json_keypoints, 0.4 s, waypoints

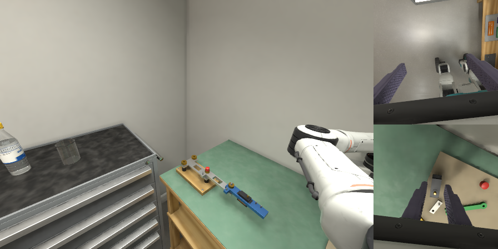R 52 -774 59, 0 0 -100, -97 -26 0, 36. L 409 163 319, 0 0 -100, 0 -100 0, 128. Base. Head -40 25. Camera 141 -59 561, 70 -58 -42, -64 -77 0
{"right": {"points": [52.3, -774.1, 178.7, 79.3, -766.6, 58.7, 25.3, -781.1, 58.7]}, "left": {"points": [409.2, 163.4, 438.8, 409.3, 89.3, 318.8, 409.1, 237.3, 318.7]}, "base": [0.0, 0.0, 0.000], "head": [-0.696, 0.437]}

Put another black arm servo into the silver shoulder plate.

{"right": {"points": [52.6, -773.6, 170.6, 79.5, -766.3, 50.6, 25.5, -780.7, 50.6]}}
